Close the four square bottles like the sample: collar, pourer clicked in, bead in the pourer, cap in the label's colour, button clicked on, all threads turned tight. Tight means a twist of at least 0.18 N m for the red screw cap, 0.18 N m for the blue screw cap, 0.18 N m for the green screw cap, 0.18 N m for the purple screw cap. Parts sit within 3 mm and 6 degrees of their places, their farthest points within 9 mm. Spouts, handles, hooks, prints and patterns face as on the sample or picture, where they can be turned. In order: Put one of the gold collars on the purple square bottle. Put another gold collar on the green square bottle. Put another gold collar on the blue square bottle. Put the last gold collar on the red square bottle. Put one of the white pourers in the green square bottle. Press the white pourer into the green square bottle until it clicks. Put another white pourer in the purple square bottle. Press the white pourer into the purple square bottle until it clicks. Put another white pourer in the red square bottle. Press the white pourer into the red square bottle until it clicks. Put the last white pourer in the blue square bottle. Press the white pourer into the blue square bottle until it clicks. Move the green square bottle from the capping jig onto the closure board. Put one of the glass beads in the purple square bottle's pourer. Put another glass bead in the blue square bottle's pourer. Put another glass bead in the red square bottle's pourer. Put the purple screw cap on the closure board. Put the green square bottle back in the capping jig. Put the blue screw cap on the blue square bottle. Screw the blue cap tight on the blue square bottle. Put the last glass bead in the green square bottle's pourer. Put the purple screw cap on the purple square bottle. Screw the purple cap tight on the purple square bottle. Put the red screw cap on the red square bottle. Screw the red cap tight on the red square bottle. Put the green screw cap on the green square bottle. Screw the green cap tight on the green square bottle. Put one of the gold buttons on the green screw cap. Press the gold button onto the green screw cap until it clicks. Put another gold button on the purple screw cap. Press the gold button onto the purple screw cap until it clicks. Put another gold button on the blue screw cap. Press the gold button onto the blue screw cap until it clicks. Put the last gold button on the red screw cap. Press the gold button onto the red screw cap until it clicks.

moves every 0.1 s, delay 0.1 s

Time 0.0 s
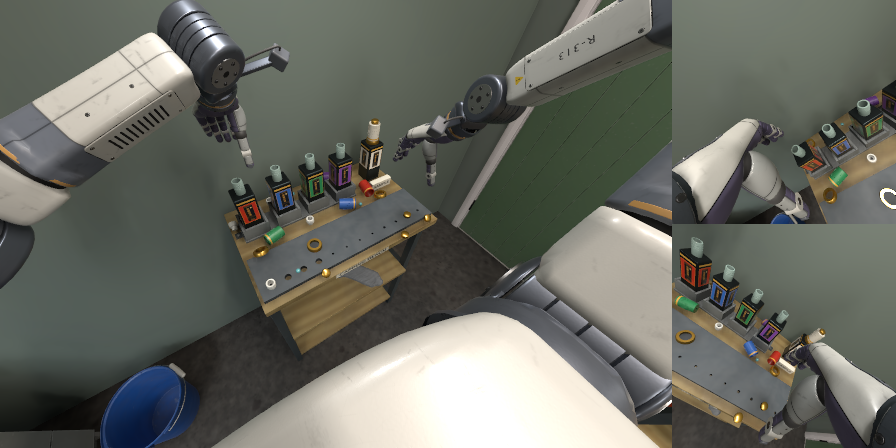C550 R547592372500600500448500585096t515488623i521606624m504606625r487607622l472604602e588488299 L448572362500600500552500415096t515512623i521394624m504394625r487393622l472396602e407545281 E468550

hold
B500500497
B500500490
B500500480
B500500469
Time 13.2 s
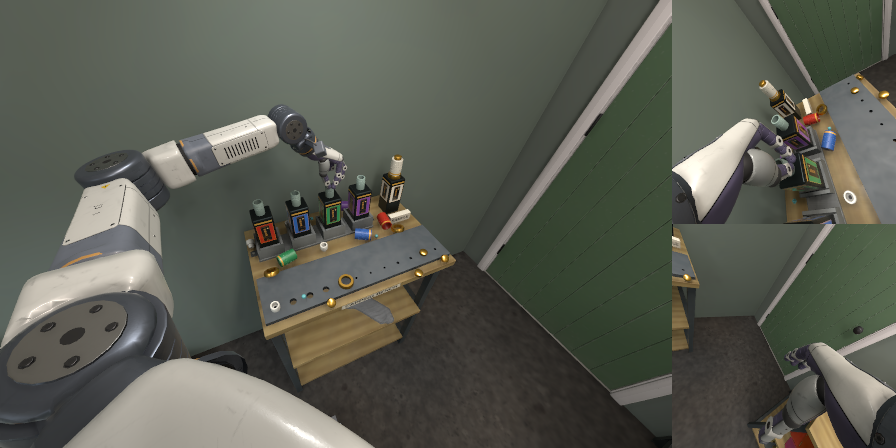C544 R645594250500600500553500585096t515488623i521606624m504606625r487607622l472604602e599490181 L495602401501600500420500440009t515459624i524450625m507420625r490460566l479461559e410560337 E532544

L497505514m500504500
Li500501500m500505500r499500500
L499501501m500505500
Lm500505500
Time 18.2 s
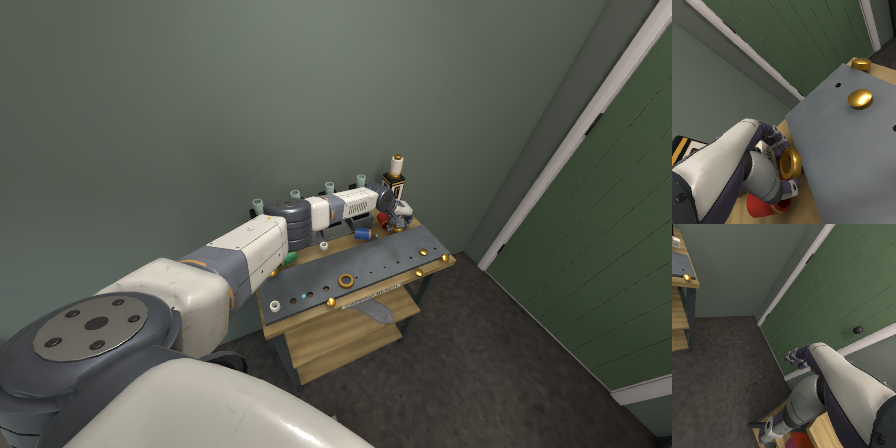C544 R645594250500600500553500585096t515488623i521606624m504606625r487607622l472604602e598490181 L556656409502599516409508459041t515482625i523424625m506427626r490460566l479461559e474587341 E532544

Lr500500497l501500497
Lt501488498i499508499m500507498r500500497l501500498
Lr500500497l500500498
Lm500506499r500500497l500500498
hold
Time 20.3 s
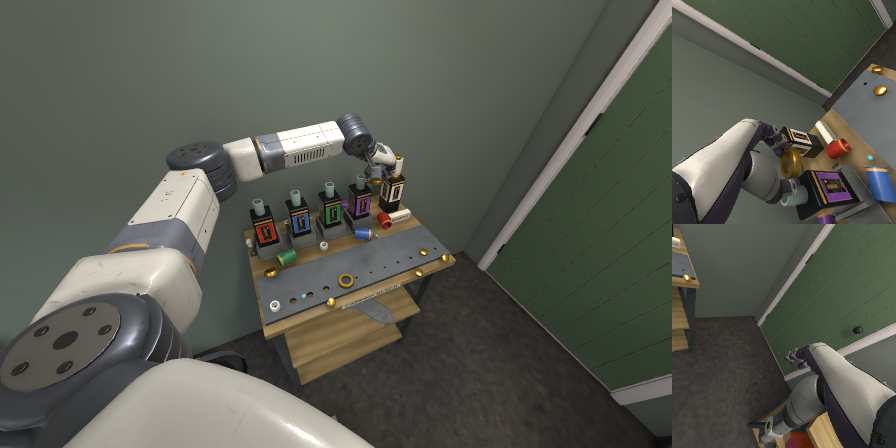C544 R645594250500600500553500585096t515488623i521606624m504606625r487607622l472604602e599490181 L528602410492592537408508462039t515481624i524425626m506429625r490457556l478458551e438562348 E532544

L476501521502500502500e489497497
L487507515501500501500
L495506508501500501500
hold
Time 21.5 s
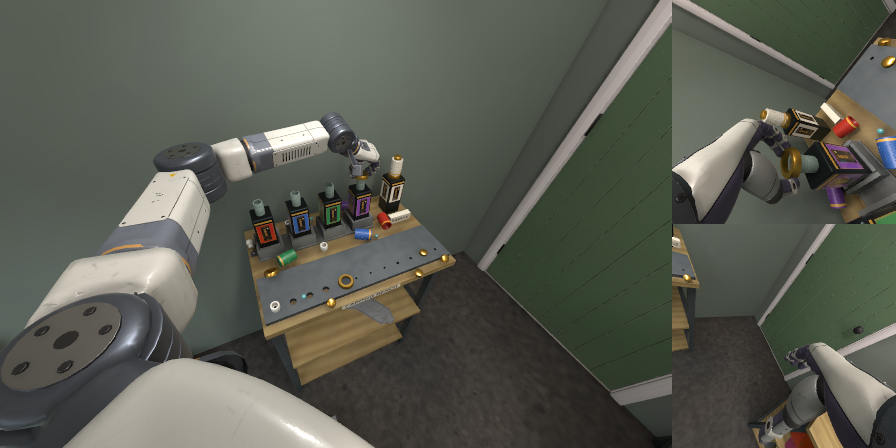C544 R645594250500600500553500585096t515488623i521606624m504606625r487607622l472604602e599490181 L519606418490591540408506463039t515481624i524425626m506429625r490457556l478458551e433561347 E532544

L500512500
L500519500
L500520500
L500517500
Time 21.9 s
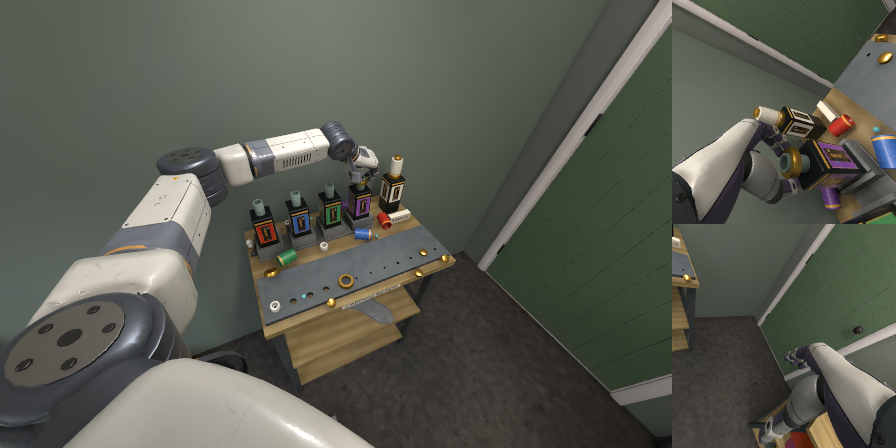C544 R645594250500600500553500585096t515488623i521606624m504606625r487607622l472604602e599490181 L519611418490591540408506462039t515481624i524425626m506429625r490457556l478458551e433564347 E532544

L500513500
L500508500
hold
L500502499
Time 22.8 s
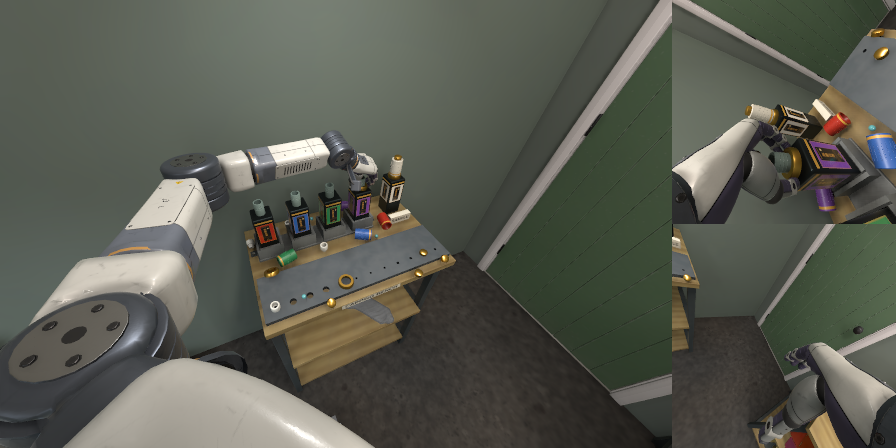C544 R645594250500600500553500585096t515488623i521606624m504606625r487607622l472604602e599490181 L519616418490591541408507462039t515482625i523425626m506429625r490457556l478458551e433566346 E532544

Lt500503500i500496500m500497500
Lt500504500i500494500m500495500
L500501501t500508500i500491500m500489500r500502504l501502504
Lt500505500i501494500m500491500r500501504l500501503
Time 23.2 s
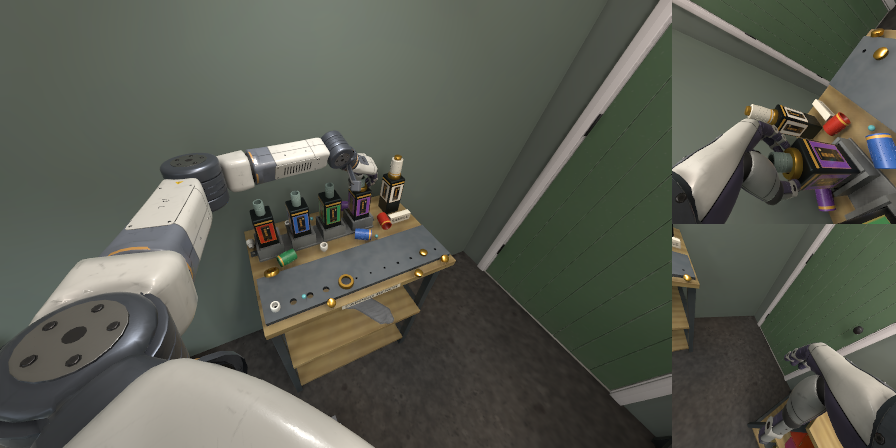C544 R645594250500600500553500585096t515488623i521606624m504606625r487607622l472604602e599490181 L519616418490591541408507463046t514485625i523422626m506425626r490457556l478458551e433566346 E532544

Lt501502500i501498500m500495500r500502507l501502505
L500497500i500501500l500500503
L500488500r500500503l500500503
L501478498r500500502l500500502
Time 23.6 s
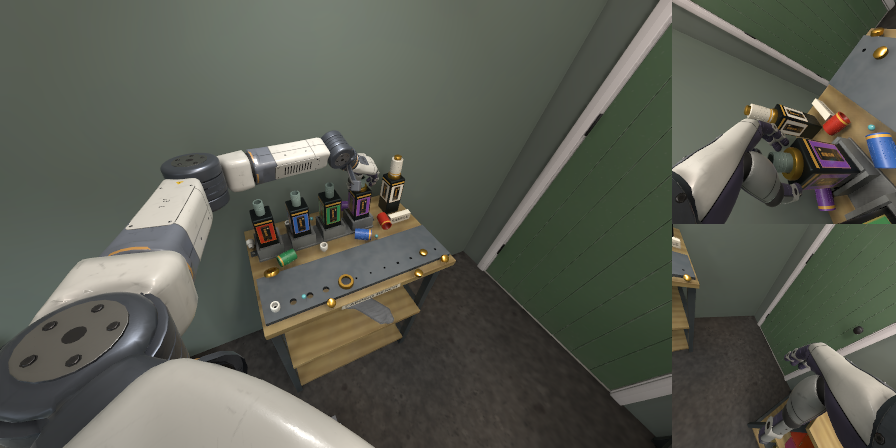C544 R645594250500600500553500585096t515488623i521606624m504606625r487607622l472604602e599490181 L519616418490591540408506462057t515489625i524417626m506417626r490460563l478460556e433566346 E532544

L502472487499500499500r500500502
L502476474497500499500l501500501
L499491461495500499500r500500501l501500501e481492495
L496508452493500498500
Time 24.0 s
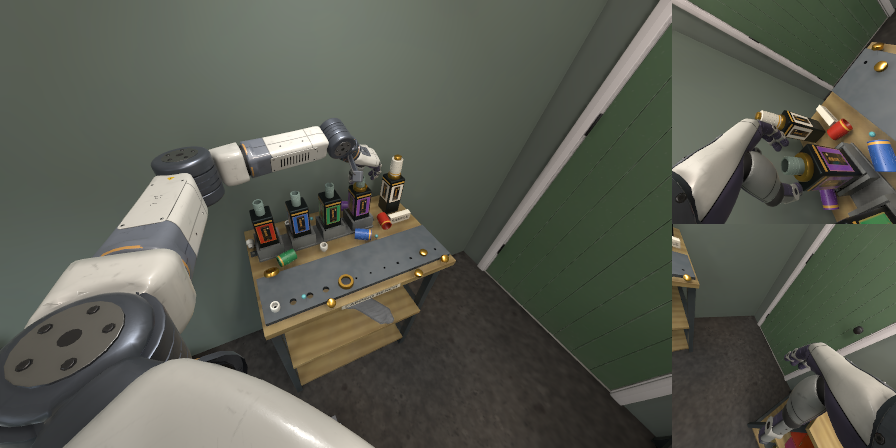C544 R645594250500600500553500585096t515488623i521606624m504606625r487607622l472604602e599490181 L520606413491592539408507462057t515489625i523417626m506417626r490460565l478460558e430563346 E532544

L492520449491500498500l500501501
L490524450490500498500
L489527451490500498500
L489527453490500497500
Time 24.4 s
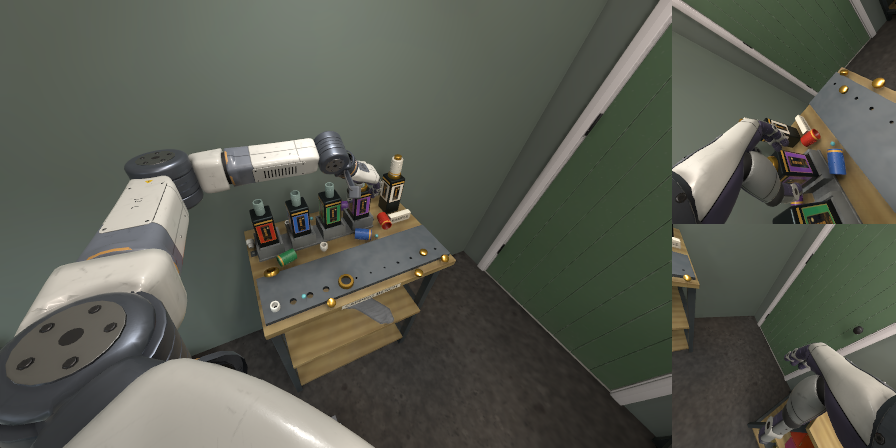C544 R645594250500600500553500585096t515488623i521606624m504606625r487607622l472604602e599490181 L517612392493596529408505462057t515489625i523417626m506417626r490460566l479461559e421563342 E532544

L488529453490500497500
L487530454489500498500e480503489
L487532455490500498500
L487532457491500498500
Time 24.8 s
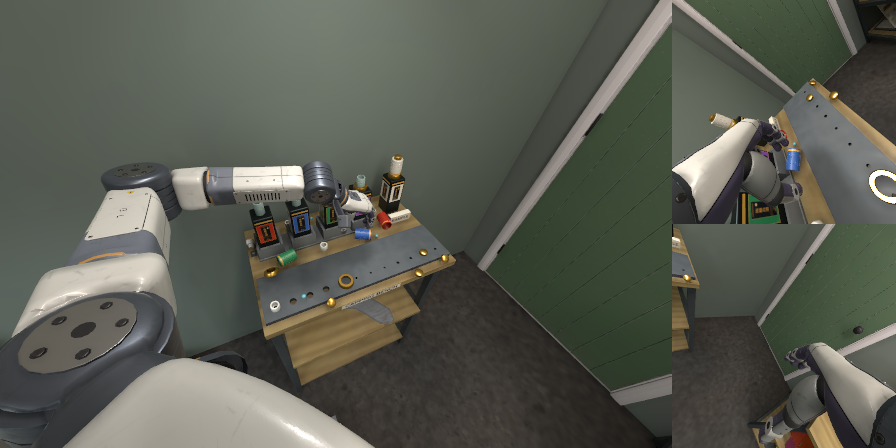C544 R645594250500600500553500585096t515488623i521606624m504606625r487607622l472604602e599490181 L513624372497599515408503461057t515489625i523417626m506417626r490460566l479461559e412566338 E532544

L487533459491500498500
L488532463492500498500
L491527473495500498500
L495520483497501499500
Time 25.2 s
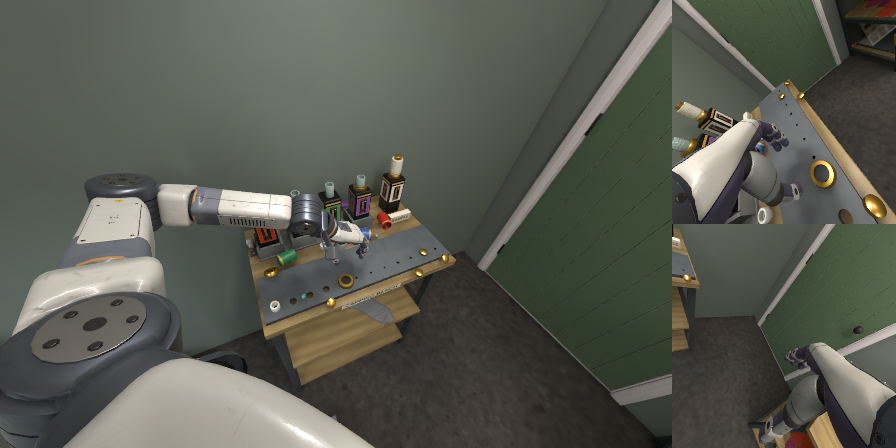C544 R645594250500600500553500585096t515488623i521606624m504606625r487607622l472604602e599490181 L507637355500600503408501461057t515489625i523417626m506417626r490460566l479461559e405569333 E532544

L498511493
hold
L500500500
L500500500
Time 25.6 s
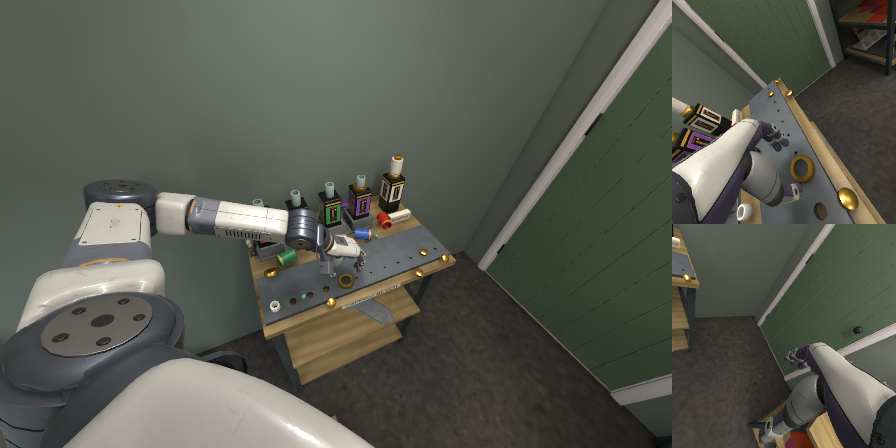C544 R645594250500600500553500585096t515488623i521606624m504606625r487607622l472604602e599490181 L506643350501600500408501461057t515489625i523417626m506417626r490460566l479461559e404571332 E532544

hold
L500506500
L500516501
L500523501
L501524501
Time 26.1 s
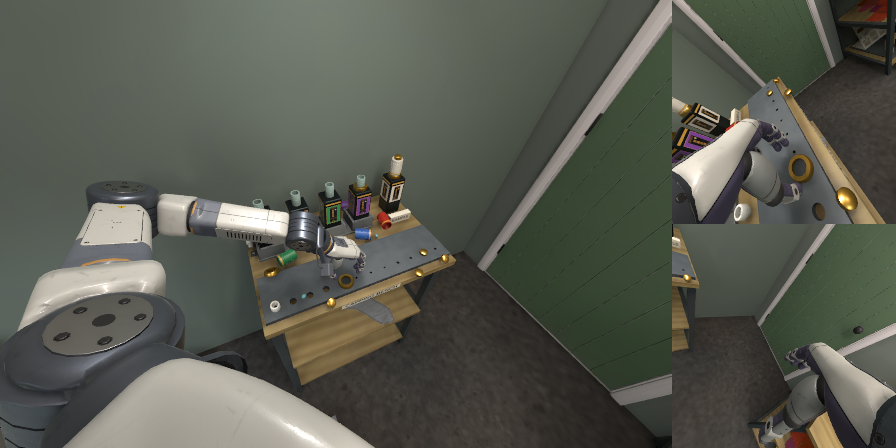C544 R645594250500600500553500585096t515488623i521606624m504606625r487607622l472604602e599490181 L506646350501600500408501461057t515489625i523417626m506417626r490460566l479461559e405572332 E532544

L501519500
L500513500
L500507500
L500503500
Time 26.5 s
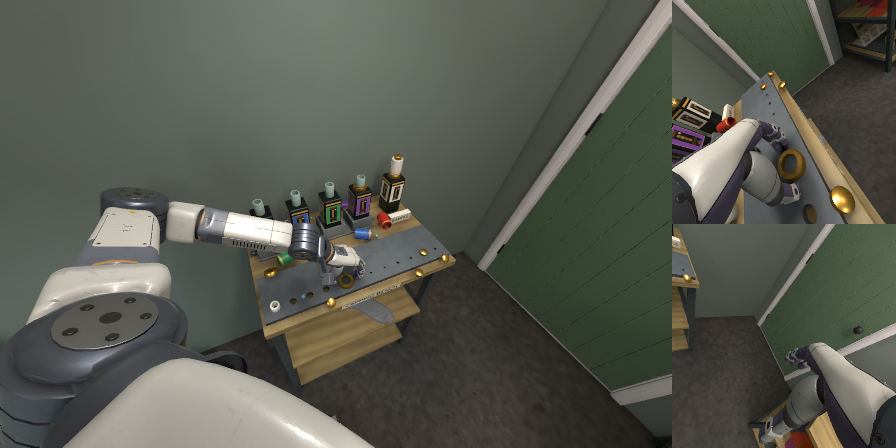C544 R645594250500600500553500585096t515488623i521606624m504606625r487607622l472604602e599490181 L506654350501600500408501461057t515489625i523417626m506417626r490460566l479461559e407575332 E532544

hold
hold
Lt500496500i500505500m500505500
hold
Li500505500m500506500
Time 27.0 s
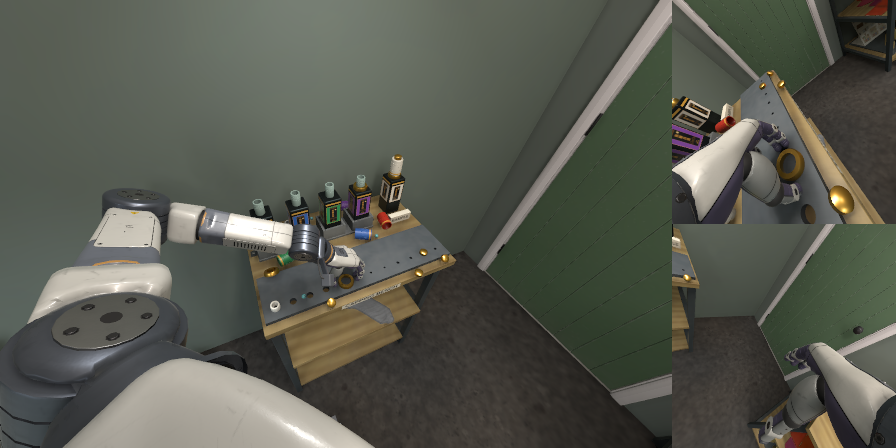C544 R645594250500600500553500585096t515488623i521606624m504606625r487607622l472604602e599490181 L506654350501600500408501461055t515489625i523420626m506419626r490460566l479461559e407576333 E532544

Lt500496500i500505500m500506500
Li500505500m500506500
Lt500500499i500506500m500506500
Li500506500m500506500
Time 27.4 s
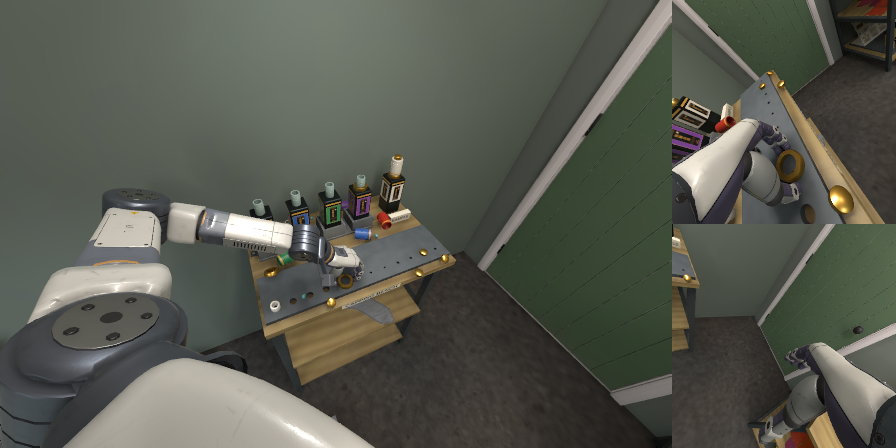C544 R645594250500600500553500585096t515488623i521606624m504606625r487607622l472604602e599490181 L506654350501600500408501461048t515489625i523426626m506426626r490460566l479461559e407576333 E532544

Lt500501500i500506500m500506500
Li500506499m500506499
Li500500499m500507499
Lm500506500
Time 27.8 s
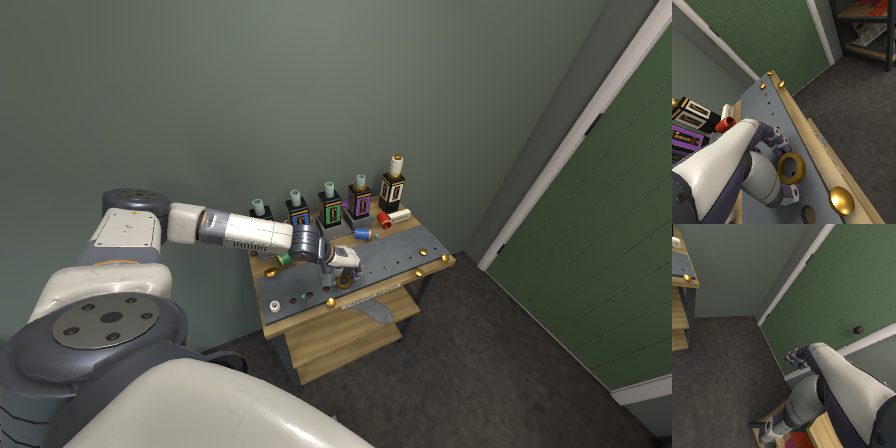C544 R645594250500600500553500585096t515488623i521606624m504606625r487607622l472604602e598490181 L506654350501600501408501462043t515490624i524432626m506432625r490460566l479461559e407576332 E532544

Lt500495500i500502500m500501500
Lt501490500i500505500m500502499r500500499l500500499
Lt501485499i499507499m500504498r500500497l501500497
Lm500506498
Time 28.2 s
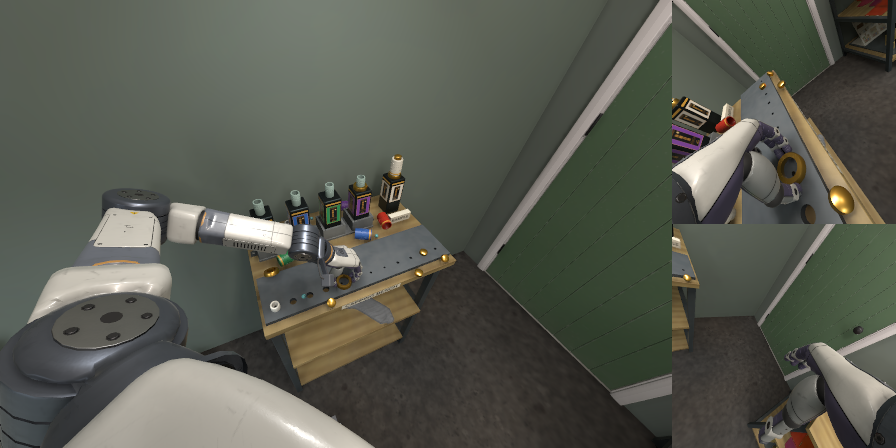C544 R645594250500600500553500585096t515488623i521606624m504606625r487607622l472604602e599490181 L506654350501600500408501461042t515489625i524432626m506432626r490460565l479461559e407576333 E532544

Lt501485498i499507498m500507497r500500497l501499497
Lm500507498r500500497
Ll500500498
Lr500500497l500500498
L500499501
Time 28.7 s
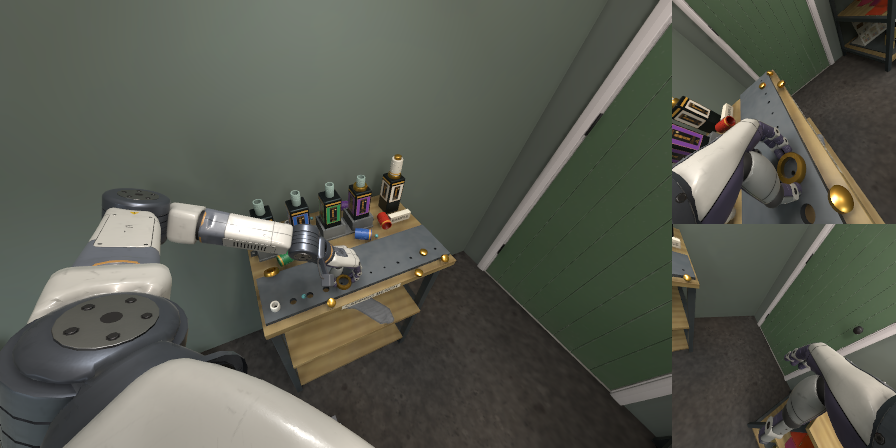C544 R645594250500600500553500585096t515488623i521606624m504606625r487607622l472604602e599490181 L506654350501600500408501461041t515489624i524433625m507433625r491460561l479461555e407576333 E532544

L500489501500499500500r499499497l500499498
L500476505
L498462515500498500500
L496454527500496500500r500499499l500499499e494478501
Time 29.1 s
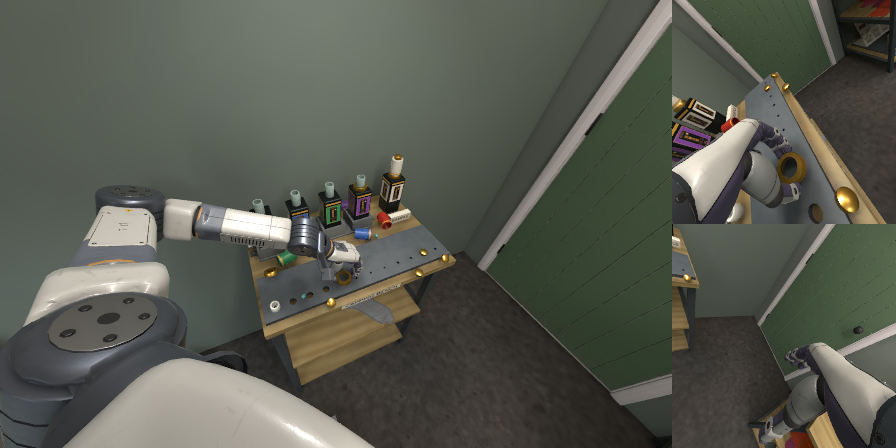C544 R645594250500600500553500585096t515488623i521606624m504606625r487607622l472604602e599490181 L506648352501600500408501460041t515489624i524432625m507433626r490459558l479460552e406574332 E532544

L494450536500495500500e495477501
L494451540500494500500
L494454541500494500500r500499499l500499499
L493455543500493500500
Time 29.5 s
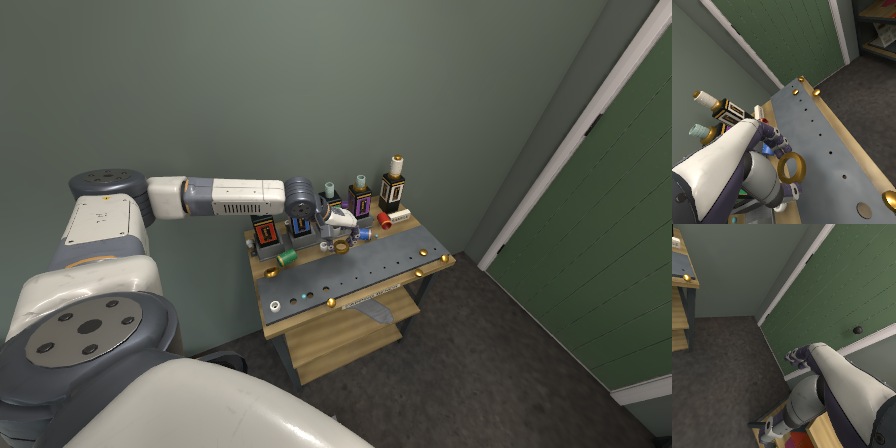C544 R645594250500600500553500585096t515488623i521606624m504606625r487607622l472604602e599490181 L504628367501600501412501453041t515488624i524432625m507433626r490458557l478459552e404566333 E532544

L492456545500493500500
L492457547500493500500
L492462548500494500500
L490466550500494500500
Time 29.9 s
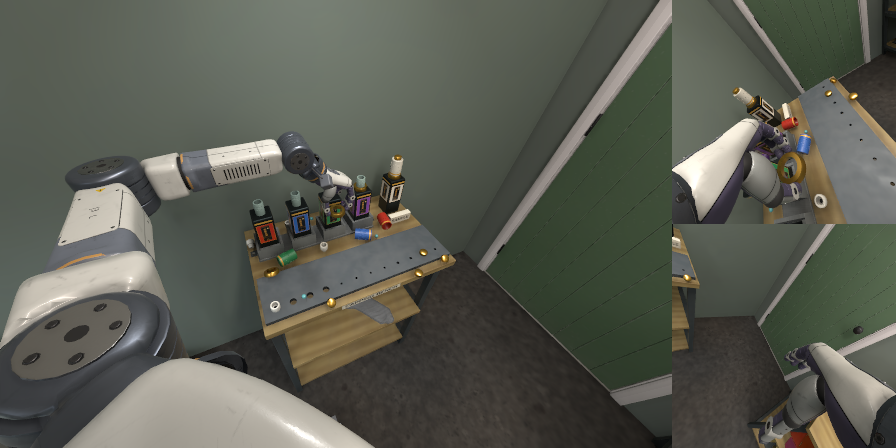C544 R645594250500600500553500585096t515488623i521606624m504606625r487607622l472604602e599490181 L501610385501600500416501445041t515488624i524432625m507433626r490458556l478458551e406562335 E532544

L489475550500494500500
L489485546500495500500e516493510
L491497535e514498508
L493505521501499501500e508502504
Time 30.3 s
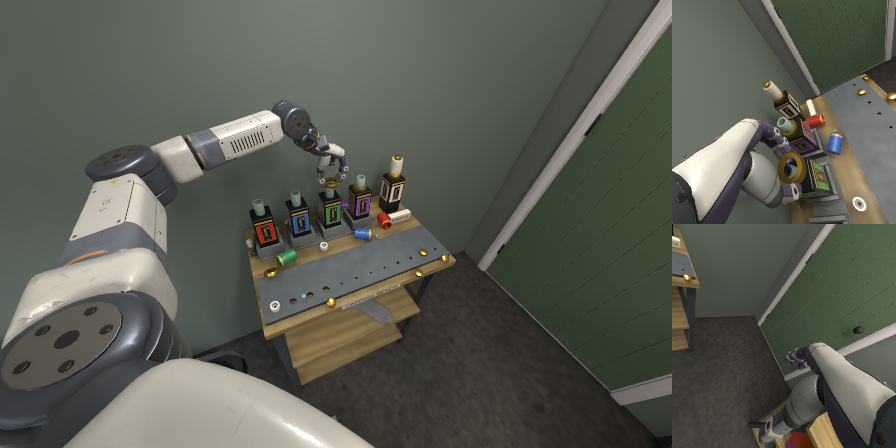C544 R645594250500600500553500585096t515488623i521606624m504606625r487607622l472604602e599490181 L496601405501600500421501439041t515488624i524432625m507433626r490458556l478458551e412559339 E532544

L496507509501499501500e502501501
hold
hold
hold
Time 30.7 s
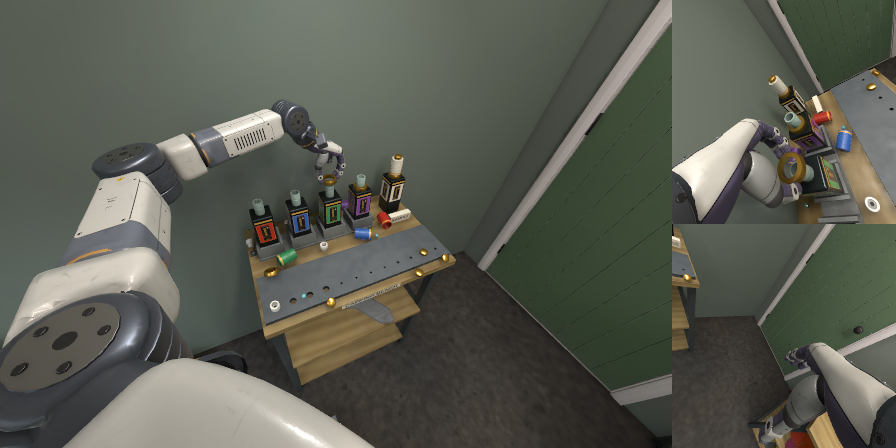C544 R645594250500600500553500585096t515488623i521606624m504606625r487607622l472604602e598490181 L495602409501600500421501438041t515488624i524432625m507433626r490458556l478458551e414559340 E532544

hold
L500503500
L501505500
L501507500
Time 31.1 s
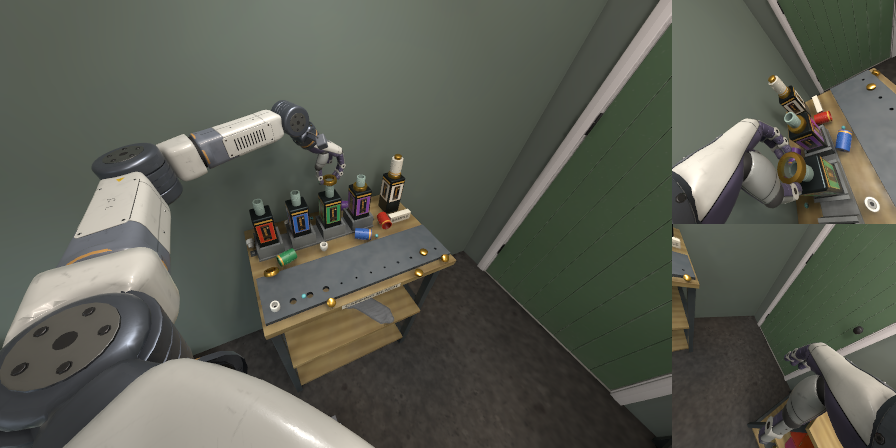C544 R645594250500600500553500585096t515488623i521606624m504606625r487607622l472604602e598490181 L495603409500600501421501438041t515488624i524432625m507433626r490458556l478458551e414559340 E532544

L501508500
L500507500
L500507500
L499512500
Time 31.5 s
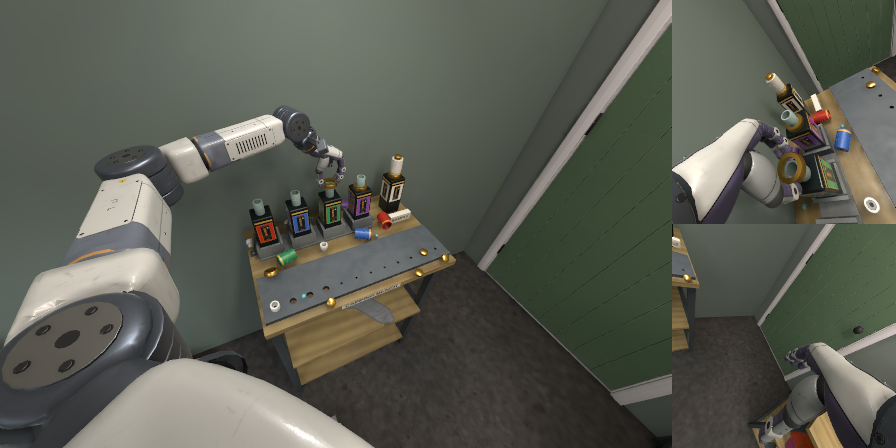C544 R645594250500600500553500585096t515488623i521606624m504606625r487607622l472604602e598490181 L495606409500600501421501438041t515488624i524432625m507433626r490458556l478458551e414560340 E532544

L499519500
L500521500
L501518500
L500513500
